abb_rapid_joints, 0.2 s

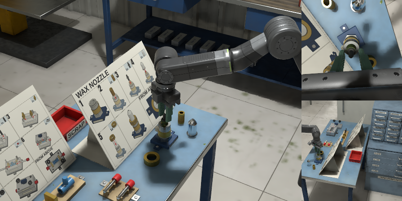R joints -38 50 52 0 78 -36, 606 346 118, 1 0 -100, -96 27 0, 32. Torso joints 370. Base. Camera -177 1330 1083, 53 -62 -58, -76 -65 -1
MoveAbsJ [-38.2,50.0,51.8,-0.1,77.8,-36.0], vmax, fine, tool0;
g_MoveTo 32.0;
Set_torso [369.6];
Set_base [0.0,0.0,0.0];

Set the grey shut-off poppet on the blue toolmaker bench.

MoveAbsJ [-38.1,50.1,51.6,-0.1,77.9,-36.1], vmax, fine, tool0;
g_MoveTo 0.0;
